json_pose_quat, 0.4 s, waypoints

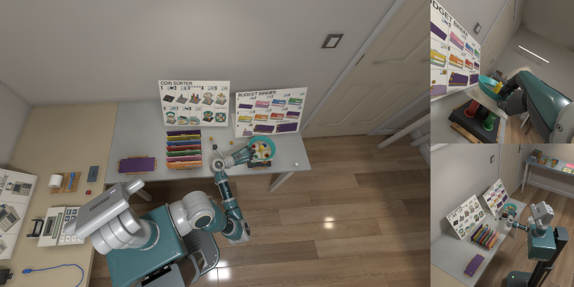R 262 -560 128, 4 -72 -69, -11 -69 71, 3, tips 11 36 124, 19 54 125, 3 55 125, -10 43 56, -22 41 51. Base. Camera -64 -166 1151, 40 -21 -89, -45 -89 1
{"arm": {"position": [0.262, -0.560, 0.128], "rotation": [0.390, 0.919, -0.041, 0.039], "gripper": 0.003, "thumb": [0.011, 0.036, 0.124], "index": [0.019, 0.054, 0.125], "middle": [0.003, 0.055, 0.125], "ring": [-0.010, 0.043, 0.056], "little": [-0.022, 0.041, 0.051]}, "base": [0.000, 0.000, 0.000]}

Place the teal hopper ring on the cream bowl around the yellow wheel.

{"arm": {"position": [0.262, -0.560, 0.127], "rotation": [0.388, 0.920, -0.041, 0.039], "gripper": 0.024, "thumb": [0.013, 0.025, 0.124], "index": [0.020, 0.068, 0.125], "middle": [0.004, 0.068, 0.125], "ring": [-0.010, 0.041, 0.060], "little": [-0.022, 0.041, 0.054]}}
